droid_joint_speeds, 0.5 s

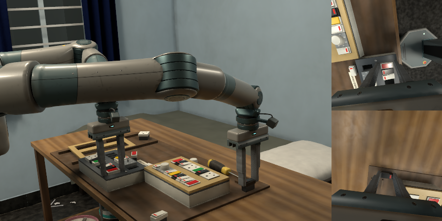R joints 94 38 -117 62 -75 70 110, 740 -402 45, 0 0 -100, -100 -1 0, 44. L joints 94 2 -106 111 -92 74 18, 432 -90 69, 0 0 -100, -100 2 0, 55. Torso joints 669. Base. Camera -80 -1215 544, 53 82 -23, 83 -56 -6

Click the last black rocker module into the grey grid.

[0.05, 0.02, 0.00, 0.05, 0.00, 0.03, 0.02, 0.73, 0.04, 0.02, 0.04, 0.03, 0.05, 0.03, 0.02, 0.57, 0.002, 0.000, 0.000, 0.000]
